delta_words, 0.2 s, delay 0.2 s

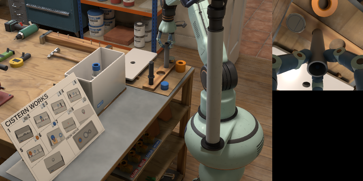R 162 1003 1975, 1 100 0, -41 0 -91, 20, tips 0 -18 145, 15 9 145, -16 9 146. Base. Camera 1162, 0 55 84, 100 1 0

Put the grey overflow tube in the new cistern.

R up 7 open 14t500535475i460476460m542476459 B500500500
